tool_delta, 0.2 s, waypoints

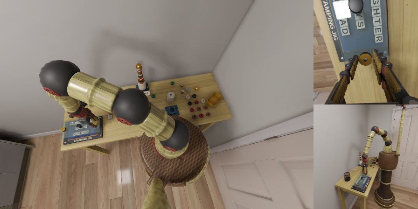R -467 981 315, 1 100 0, -9 0 100, 40. Camera 1070, 1 90 43, 100 -1 0

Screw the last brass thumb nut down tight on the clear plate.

R500499500500501444501
